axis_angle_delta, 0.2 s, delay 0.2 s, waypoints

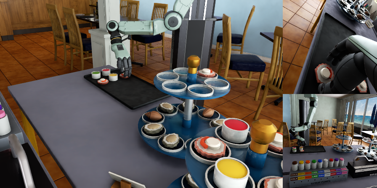R 117 -457 39, 0 0 -100, 95 31 0, 63, tips 19 15 149, 30 98 150, 8 96 150, -13 48 79. Base. Camera 1436 -491 517, -90 9 -43, 10 100 1

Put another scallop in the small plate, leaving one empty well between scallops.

position: 0.0 0.0 -1.1; rotation: -0.37 -0.03 0.93 0.5; gripper: 3.9; thumb: 0.1 1.0 -0.1; index: 0.0 -0.8 -0.1; middle: 0.0 -0.8 -0.1; ring: 0.0 0.0 -0.2
base: 0.0 0.0 0.0
